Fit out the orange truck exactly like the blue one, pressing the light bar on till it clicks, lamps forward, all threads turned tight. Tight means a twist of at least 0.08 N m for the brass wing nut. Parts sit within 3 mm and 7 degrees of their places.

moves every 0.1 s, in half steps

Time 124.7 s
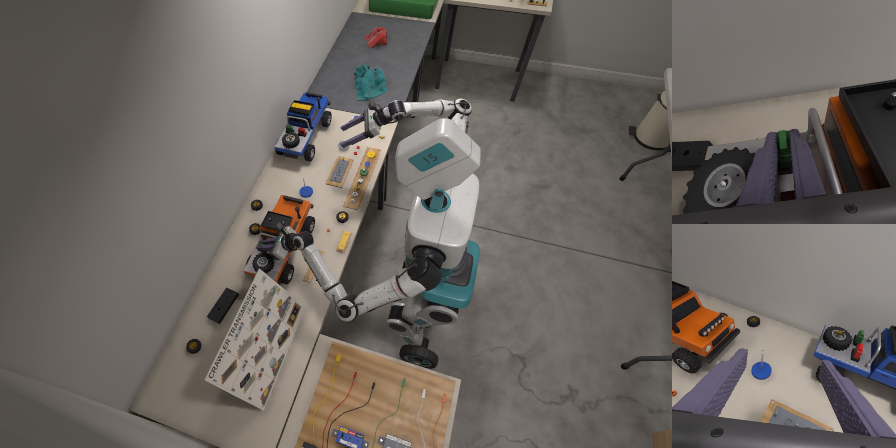C557 R487831579415553502502500600090e613818596 L397874471423557528534500594016e490862395

hold
hold
hold
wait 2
L500478500
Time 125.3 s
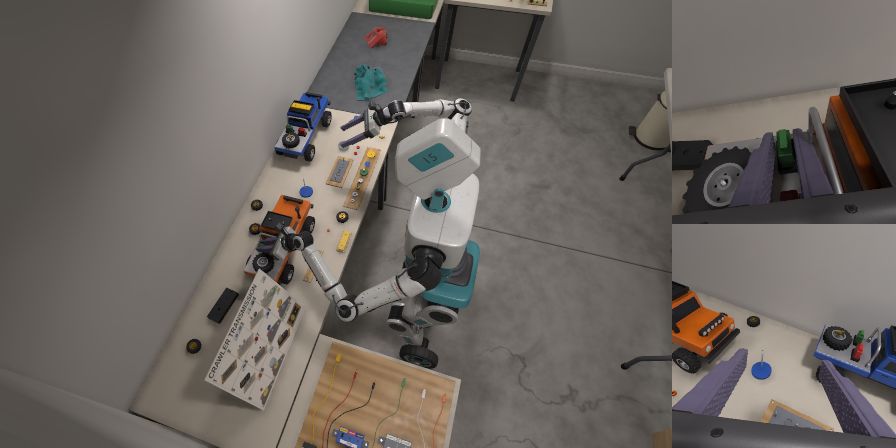C557 R487831579415553502502500600090e613818596 L397874471423557528534500594023e490862395

L500454500e485474499
L500438500e476458495
L502434501e477458498
L512440503500504500500
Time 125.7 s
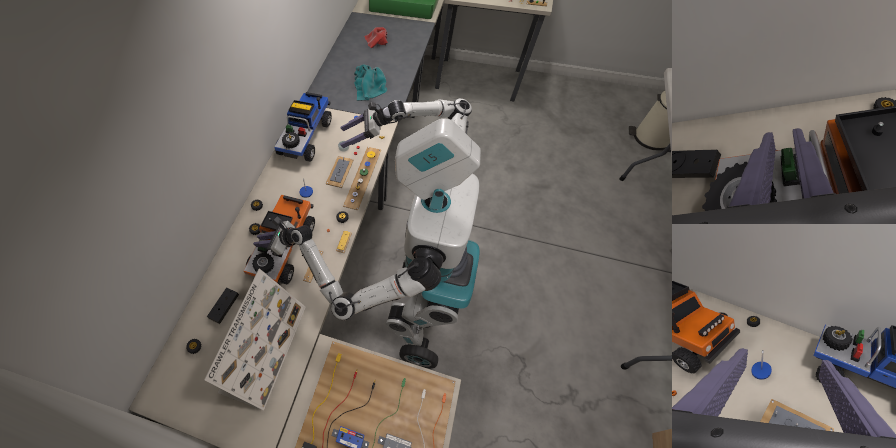C557 R487831579415553502502500600090e613819596 L397862471423557528534500594023e485855395

L528450507500512500500
L559454515500528500500
L592456527500542500535
L610462529500550500500
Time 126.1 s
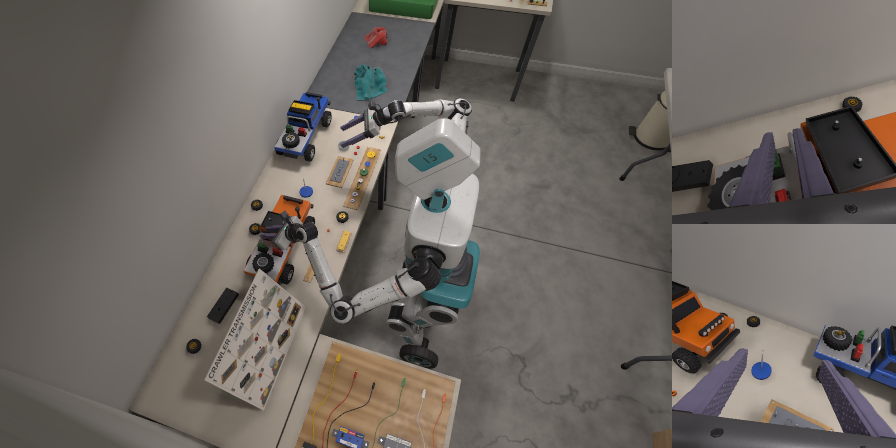C557 R486831579415553501502500600090e613819596 L410851475429557542552500586023e485852389

L618470531501554498500
L620492532501558498500
L618516531500560500500
L613542528500560500500
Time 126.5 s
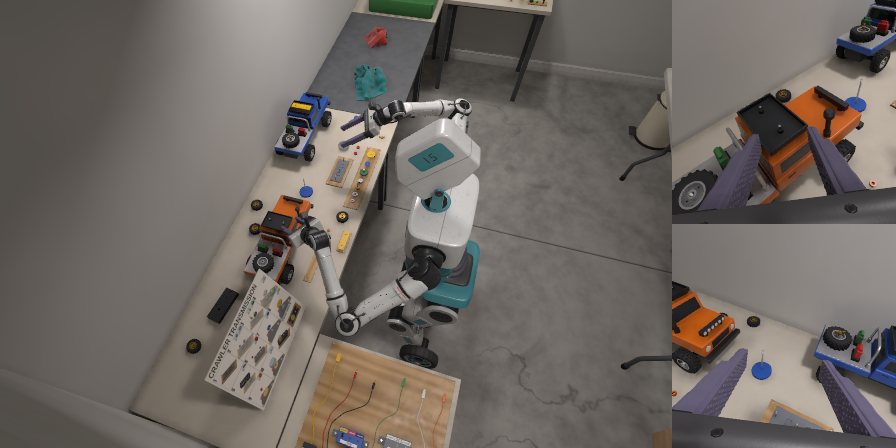C557 R487831579415553501502500600090e613819596 L436849481453557567582501557058e490853378

L609560527501560498500
L604574524499560497500
L598584519499558497500e532536484
L592592516501556498500
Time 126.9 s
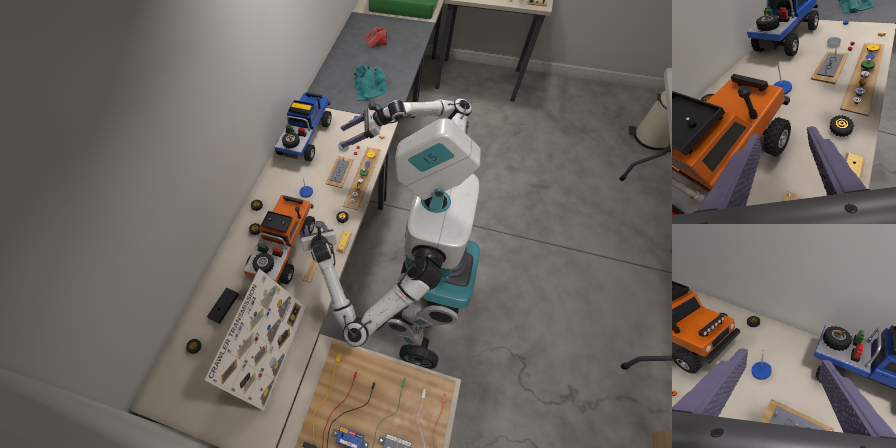C557 R487831579415553501502500600090e613819596 L459865486487558581599500516058e497860371

L588594516501554498500
L584592514500550500500
L577584511500548500500
L559564507500538500500
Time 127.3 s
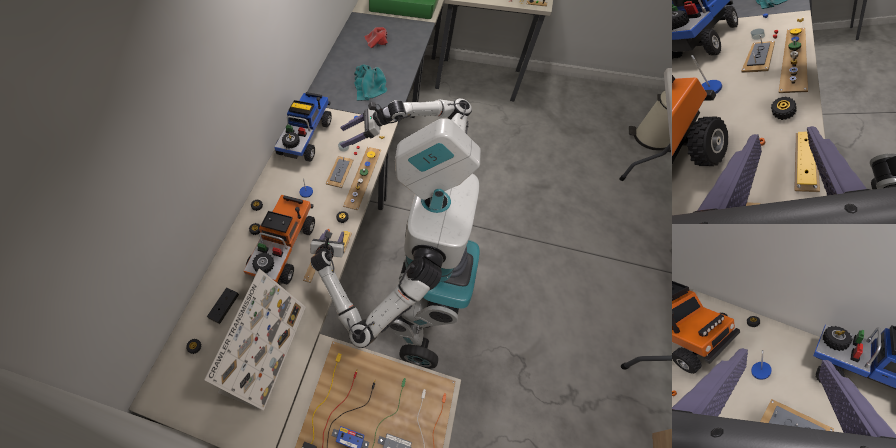C557 R487831579415553502502500600090e613819596 L475882489515557581598500481058e502867373

L538542503500524500500
L520522501499512502500
hold
hold
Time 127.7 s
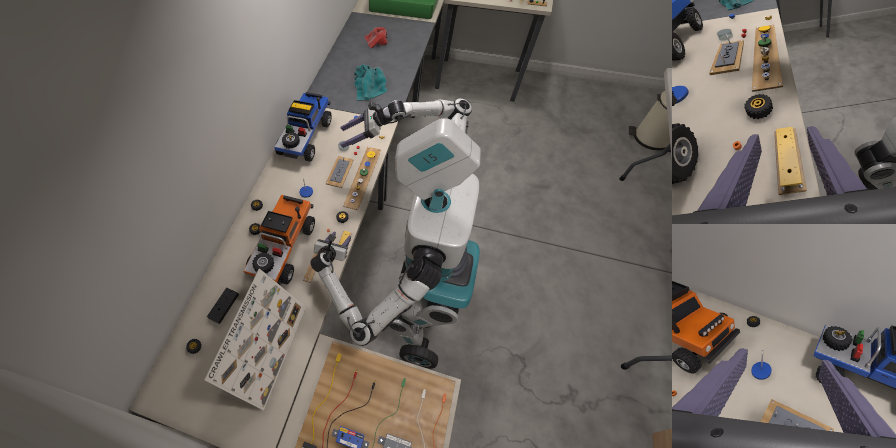C557 R487831579415553502502500600090e613819596 L483890490528557577594500466058e502869375

hold
L502516505
L505532513
L506540516
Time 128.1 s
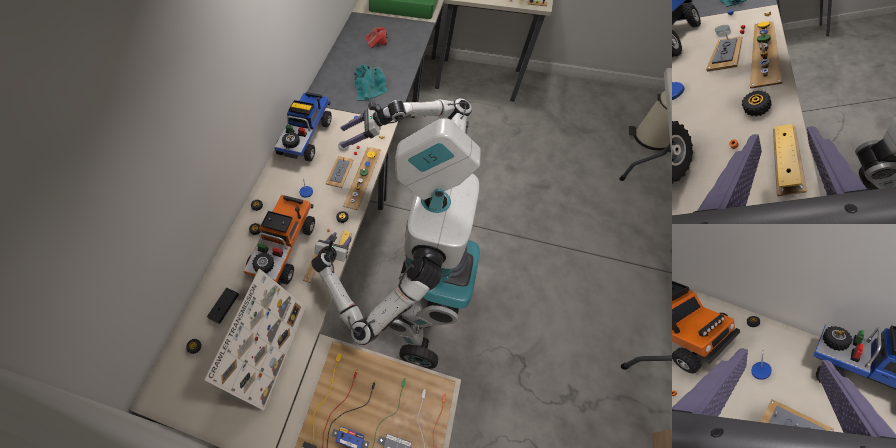C557 R487831579415553502502500600090e613819596 L483894491528557577594500466058e503870376

L505540518500498500500
L504536515
L504532511
L505528509
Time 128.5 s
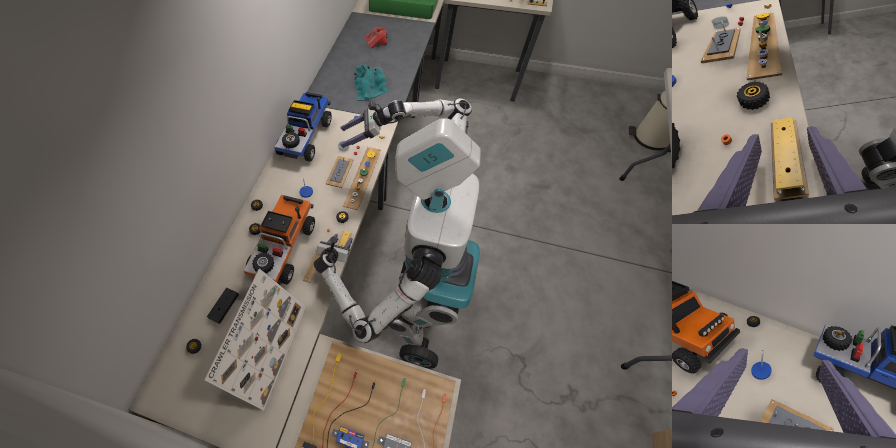C557 R487831579415553502502500600090e613819596 L484903494528557577594500466058e505874379

L505522509
L502512505
L499504502
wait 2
L500500500500500500460
L500500500500500500460
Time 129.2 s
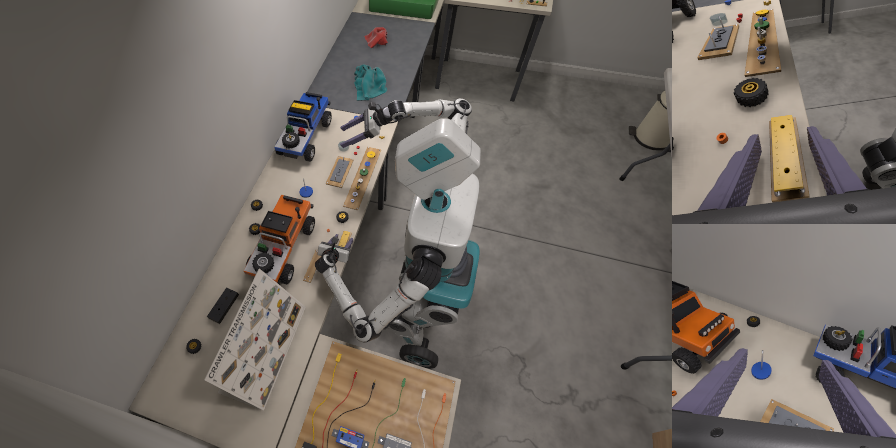C557 R487831579415553502502500600090e613819596 L485905495527557577594500467058e505875380

L500500500500500500460
hold
L500500500500500500460
L500500500500500500490
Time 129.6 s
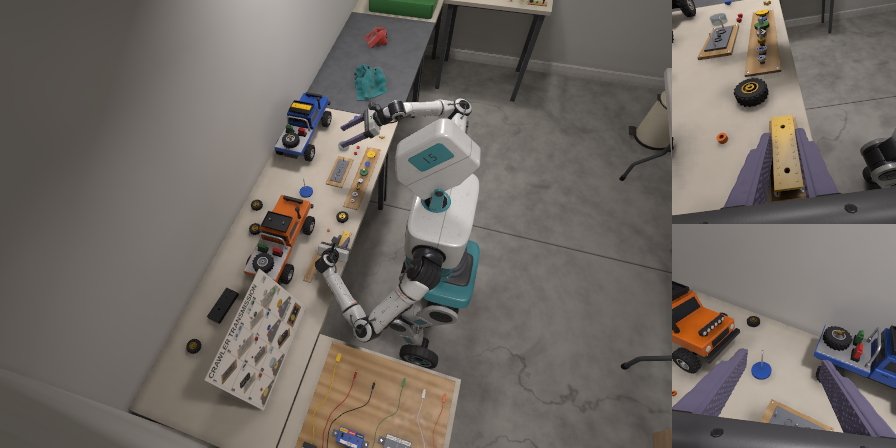C557 R487831579415553502502500600090e613819596 L485905495527557577594500467029e505875380

L500498500500500500490
L498484499500498500490
L494468499500496500500
L478448500500484500500
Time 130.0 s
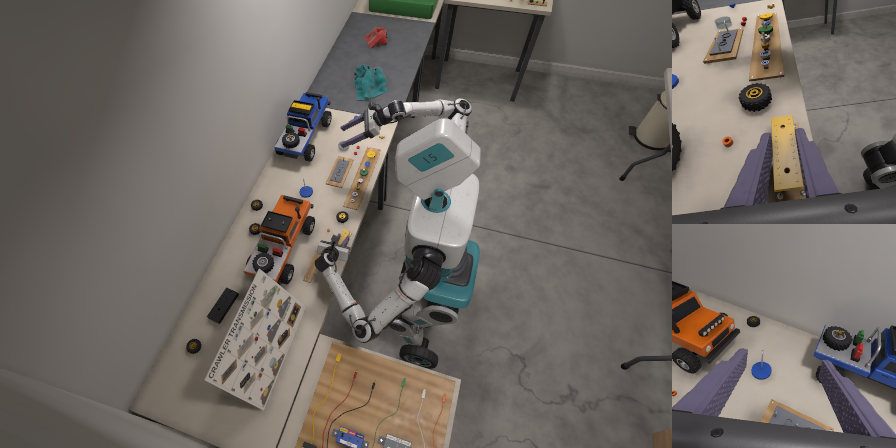C557 R487831579415553502502500600090e613819596 L484902495526557578595500468029e505874379

L459428502500468500500
L445410502500456500500e489482486
L437400502500450500500e485480495
L435398502500446500500e477478507
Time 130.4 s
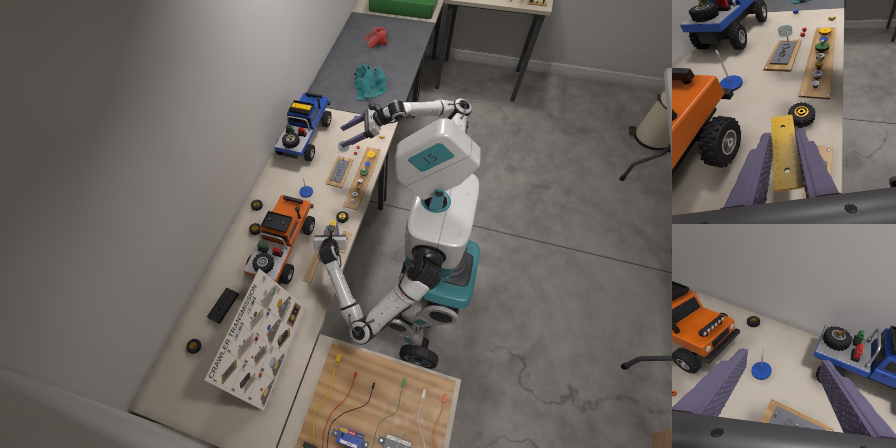C557 R487831579415553502502500600090e613819596 L471880496497558581600500503029e502869376

L431398500500444500500
L429398499503444499500
L426402497501444498500
L419412496500442500500
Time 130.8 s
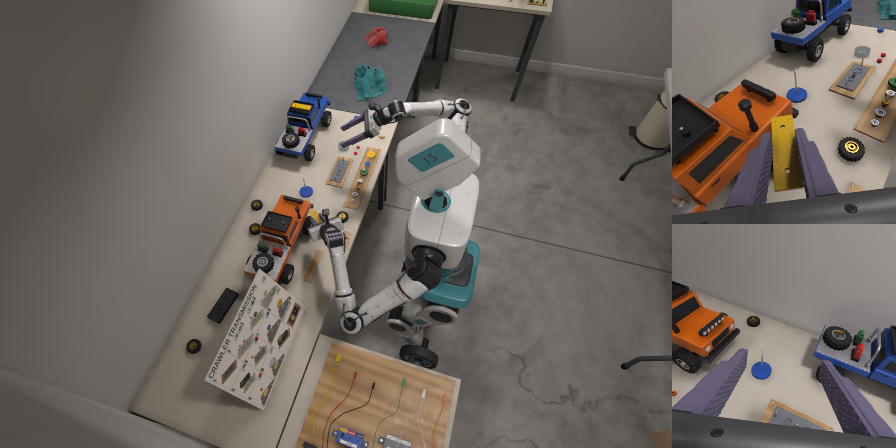C557 R487831579415553502502500600090e613819596 L457860495468558575592500540029e493863384

L414424494500442500500
L408442493500442500500
L402460492500442500500
L395488491502444501500
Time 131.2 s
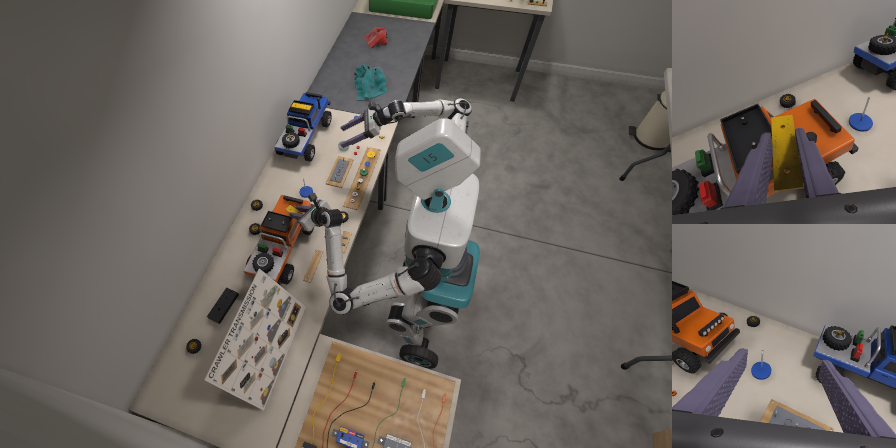C557 R487831579415553502502500600090e613819596 L434846494436558551562499579029e485855400

L395510491502448501500e487478549
L409524491499456502500e484466532
L426526493499466502500e483460516
L453526495500480500500e490476506
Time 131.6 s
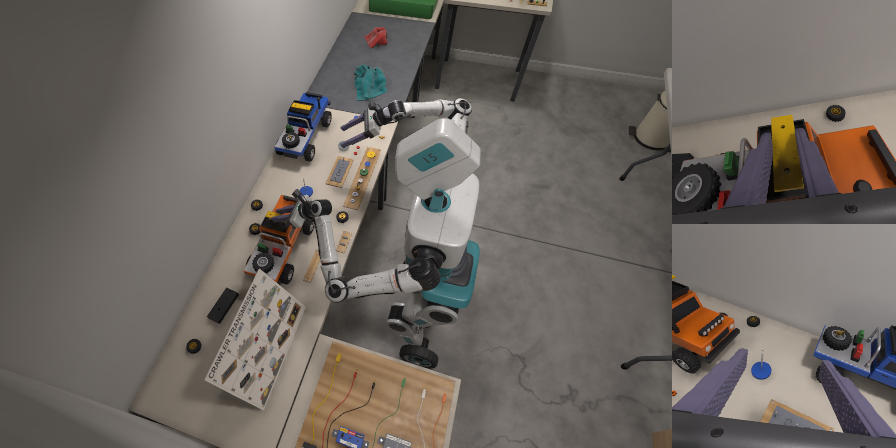C557 R487831579415553502502500600090e613819596 L415850492423557529535500594029e481848408

L481524498e496490498
L496516500500500500500e499498493
L498508499500500500500
L500504500
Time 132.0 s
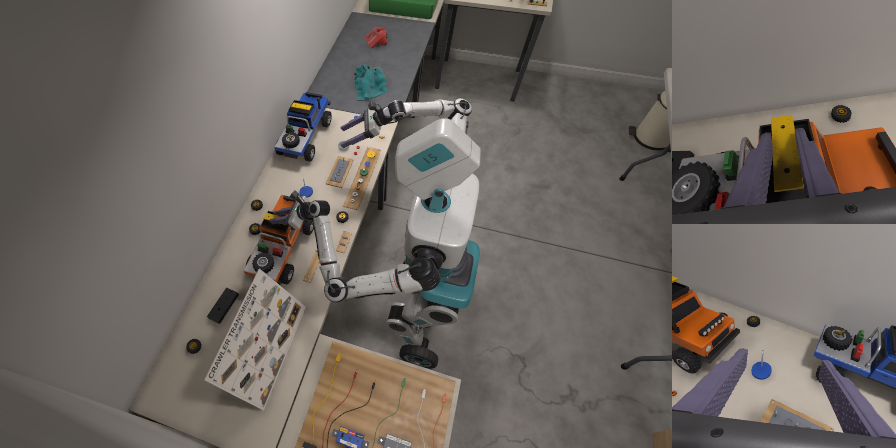C557 R487831579415553502502500600090e613819596 L414853492423557528534500594029e481847407

hold
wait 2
L500502500
L501506503e498494495
L501508503e497490492
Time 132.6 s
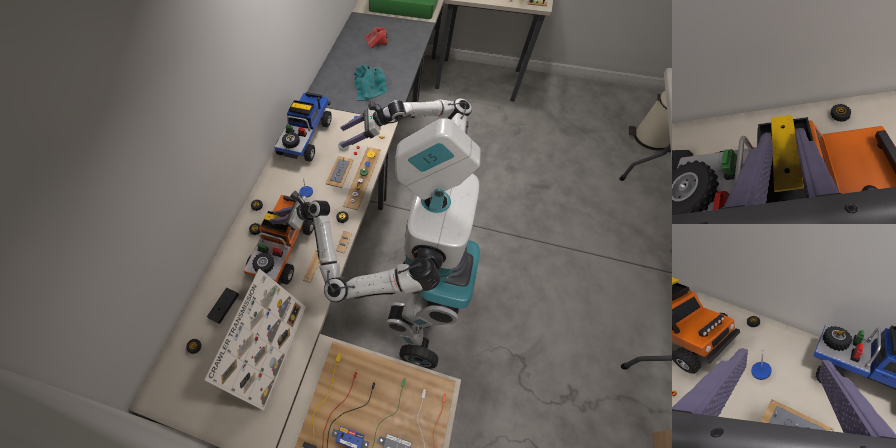C557 R487831579415553502502500600090e613819596 L414854492423557528534500594029e481846407

L500508500e497492492
L500510500e497492492
L500512500e498492490
L500510500e497492492
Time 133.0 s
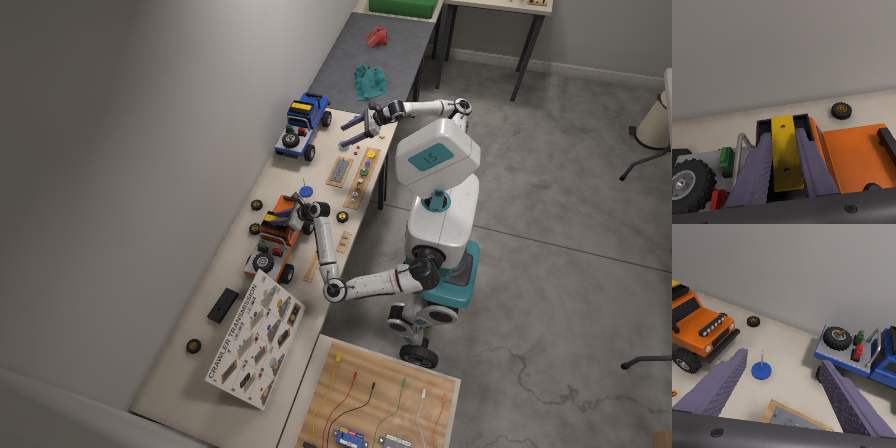C557 R487831579415553502502500600090e613818596 L414856492423557528534500594029e480844405

L500512500e497492492
L500508500e498494495
Le499496497
hold
L500502500
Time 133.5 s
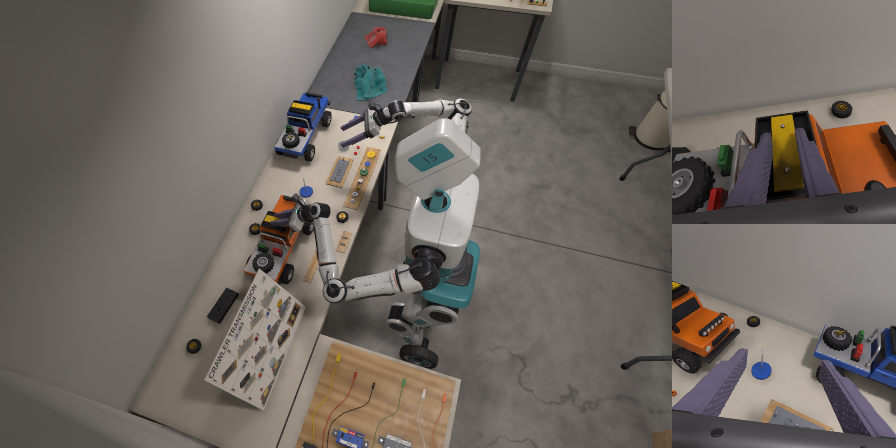C557 R487831579415553502502500600090e613819596 L414858492423557528534500594029e480843404

hold
hold
L500502500500500500511
hold
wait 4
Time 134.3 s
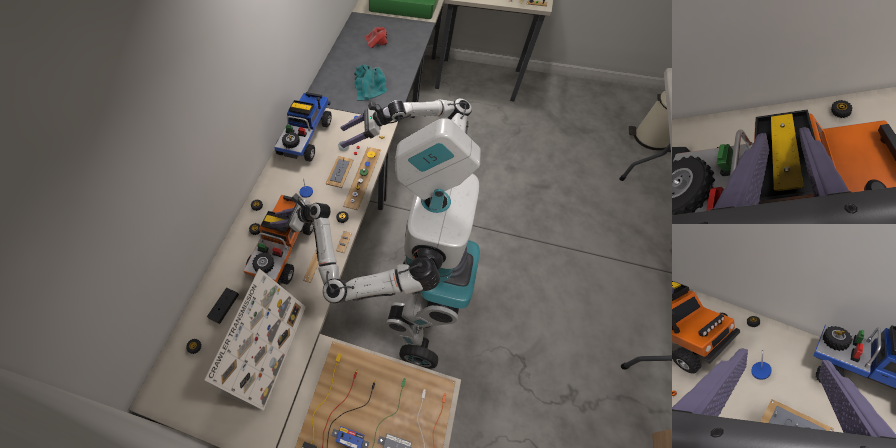C557 R487831579415553502502500600090e613819596 L414858492423557528534500594040e480843404

R510514516501500494460 L500482500
R523530536500502487460 L500468496
R537550556499504479460 L507464481500502500500
R548564575499504470500 L513468460500506500500
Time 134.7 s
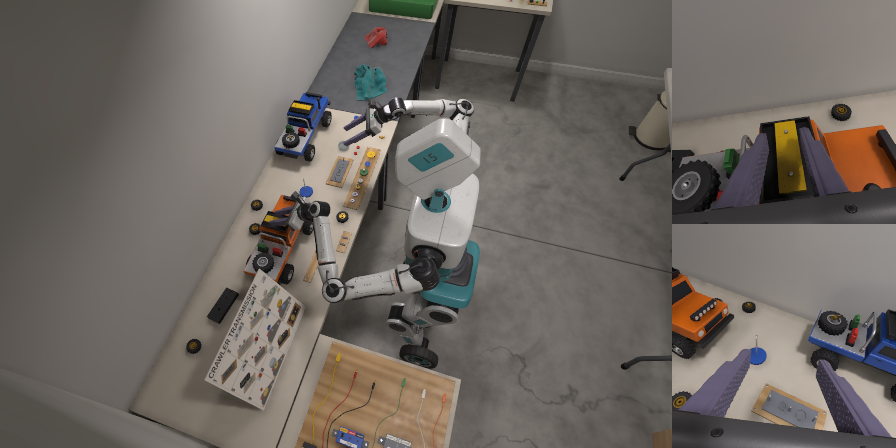C557 R491837586420560503503500600071e616819595 L415853491423557528534500594040e479841402

R554572582499504466470 L520468432502510501500
R556574585499504466500 L526468410501512503500
R558576586499504466500 L531468399501512503500
R558576586500504464500 L533468396500514500500
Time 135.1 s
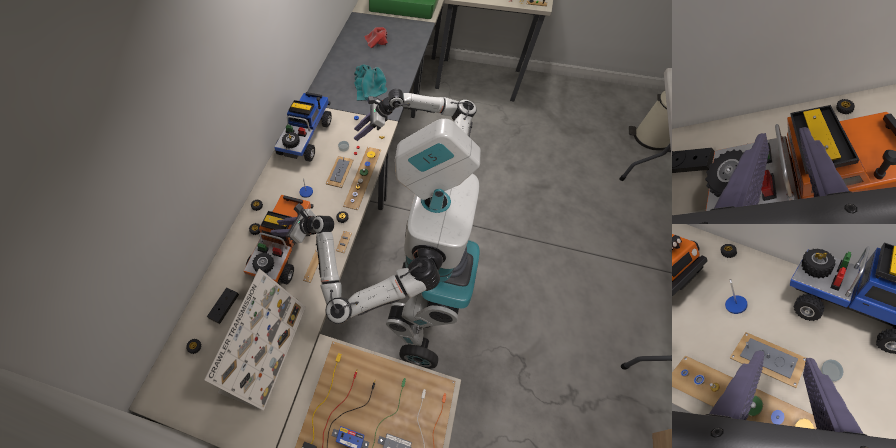C557 R504854605438579503506500600050e618819595 L420845472425556535542500591040e483840382

R558574586500504464500 L533468396500514500500
R558572586500504464500 L531468395502514501500
R558572586497504465500 L533468396501514503500
R558572586497506465500 L533468396499514502500
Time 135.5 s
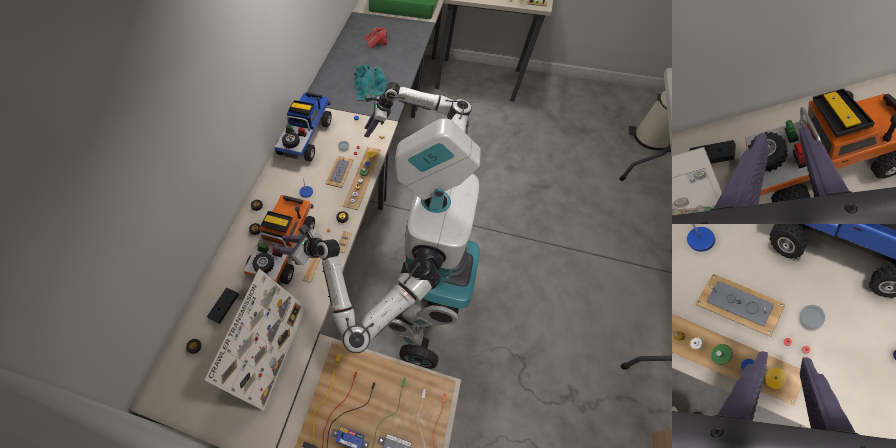C557 R517870624461592502508501600041e612820596 L427838449428554543552500586040e497834356

R558572586499506466500 L531470399500514500500
R559572584500504464500 L529472408502512501500
R557568583499504466500e436506509 L523476429502508501500
R553562579500504469500e430506506 L514484453500506500500
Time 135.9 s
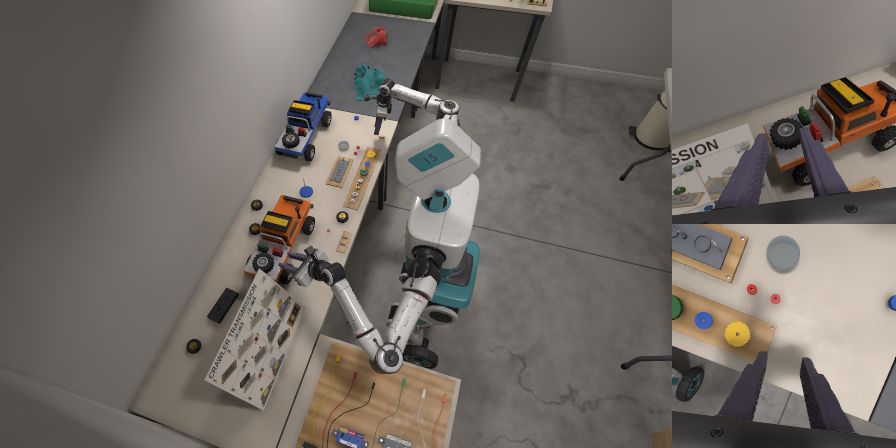C557 R530886642487599500511501599041e600822598 L434832429431553550559500581040e520822337

R539548561501502476500e439506502 L504494478
R525532539502502483500
R512514521
hold
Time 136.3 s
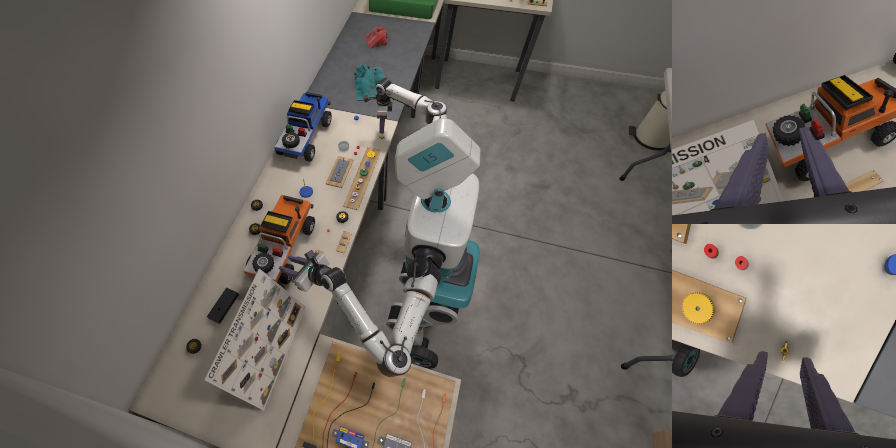C557 R537894652500600499513501599041e589823598 L434831427432553551560500580040e523819335

hold
L500500500
hold
hold
